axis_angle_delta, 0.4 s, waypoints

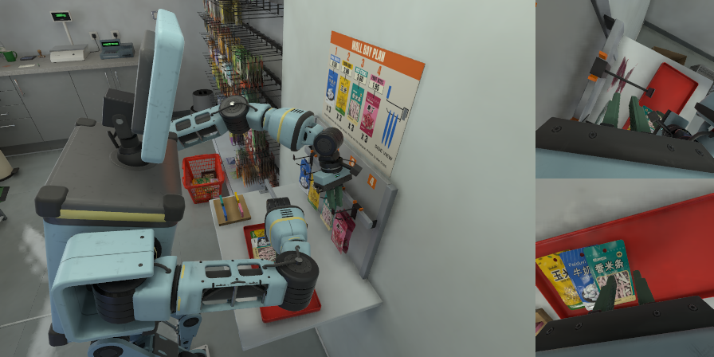R 435 8 851, 0 0 -100, -9 -100 0, 30. L 611 -37 1071, 11 -27 -96, -97 -23 -5, 17. Base. Camera 207 -622 1674, 24 77 -59, 96 -29 0

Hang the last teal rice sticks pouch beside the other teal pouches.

right position: 0.1 0.2 -2.4; rotation: 0.31 0.01 -0.95 0.8
left position: -3.0 0.9 4.7; rotation: -0.09 -0.86 -0.50 3.0
base: 0.0 0.0 0.0
